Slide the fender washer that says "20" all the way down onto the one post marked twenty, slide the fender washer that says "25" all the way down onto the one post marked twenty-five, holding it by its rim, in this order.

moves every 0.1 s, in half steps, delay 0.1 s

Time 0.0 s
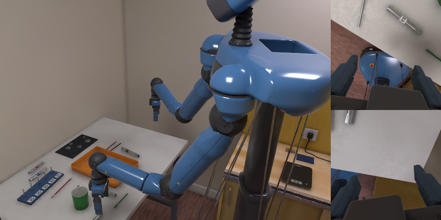C526 R490711656500600500506500600094e529670589 L436729481500600500506500600094e510676453

hold
B501500497
B504500489
B508499479
B512499468
B515499458
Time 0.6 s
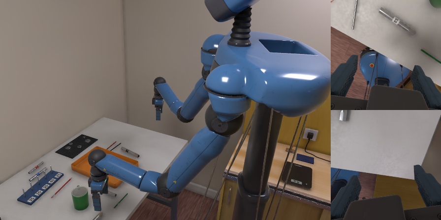C526 R497711661500600500512500599094e532670592 L432729490500600500512500599094e505676457

B518498449
B521497442
B523497435
B525497430
B526497426
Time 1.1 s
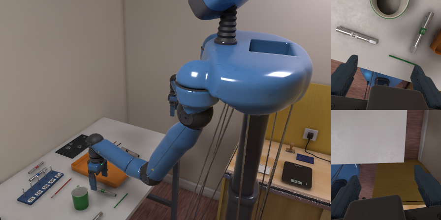C526 R527711677500600500535500594094e545670602 L424729525500600500535500594094e487676476

B527496424
R500500500 B527496423
B527497424
B526497426
B525497431
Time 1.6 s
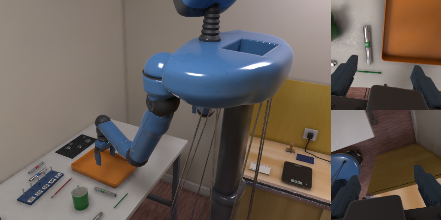C526 R568711686500600500561500580094e564670608 L426729571500600500561500580094e472676506

B523497436
B520497443
B517498451
B514499460
B511499469
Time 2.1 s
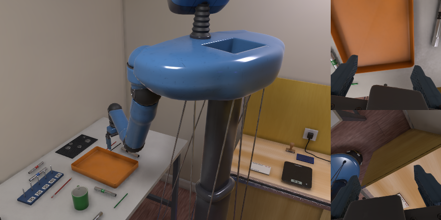C526 R600712685500600500577500564094e578670610 L436729604500600500577500564094e467676529

B507499479
B504500490
hold
hold
hold
